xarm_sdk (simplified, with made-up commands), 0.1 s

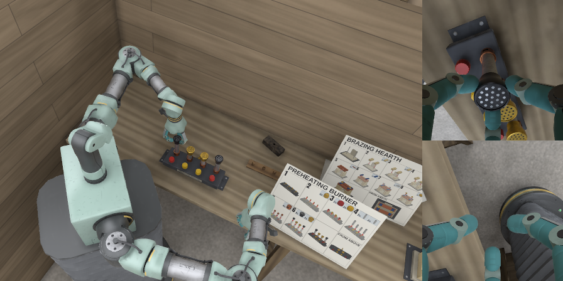R 515 -220 990, -1 0 -100, -100 1 1, 36, tips 0 -26 146, 23 13 146, -23 13 147. L 374 262 1014, 8 -1 -100, 58 82 4, 33, tips 0 23 147, 21 -13 147, -22 -12 147. Base. Camera 97 -568 2232, 28 51 -81, 93 -35 10
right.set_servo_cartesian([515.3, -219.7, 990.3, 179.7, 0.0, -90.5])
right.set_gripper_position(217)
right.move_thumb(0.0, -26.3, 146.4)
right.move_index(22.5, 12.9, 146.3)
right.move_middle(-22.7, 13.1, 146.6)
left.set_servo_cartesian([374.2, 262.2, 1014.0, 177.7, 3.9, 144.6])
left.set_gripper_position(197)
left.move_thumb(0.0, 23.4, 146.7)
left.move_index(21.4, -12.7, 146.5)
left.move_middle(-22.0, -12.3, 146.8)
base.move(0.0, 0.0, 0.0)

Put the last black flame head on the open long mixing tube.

right.set_servo_cartesian([515.3, -219.6, 990.3, 179.6, 0.1, -90.5])
right.set_gripper_position(218)
right.move_thumb(0.0, -25.9, 146.3)
right.move_index(22.4, 12.7, 146.3)
right.move_middle(-22.4, 13.0, 146.5)
left.set_servo_cartesian([374.0, 262.6, 1006.7, 177.6, 3.9, 144.6])
left.set_gripper_position(104)
left.move_thumb(1.0, 14.6, 143.6)
left.move_index(11.8, -5.1, 142.5)
left.move_middle(-14.4, -7.2, 144.1)
base.move(0.0, 0.1, 0.0)
